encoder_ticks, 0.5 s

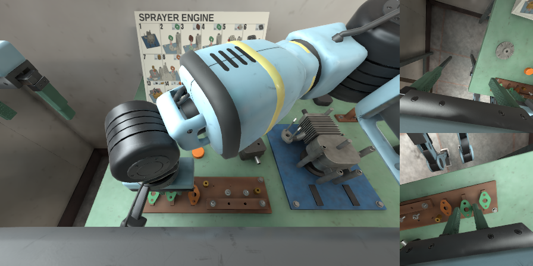R joints 134 0 -95 116 98 -80 -65, 304 67 46, 1 0 -100, 0 100 0, 29. L joints 151 67 -94 119 -69 103 -125, 413 320 185, 0 0 -100, 0 -100 0, 110. Torso joints 327. Base. Head 0 54. Camera 212 0 397, 58 0 -81, 0 -100 0
3571,2047,962,3370,3158,1137,1311,29,3762,2807,976,3407,1259,3222,623,110,327,0,0,2048,2048,2668

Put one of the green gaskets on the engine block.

3576,2051,972,3371,3167,1130,1308,26,3762,2805,976,3406,1259,3222,625,110,327,0,-1,2048,2048,2668
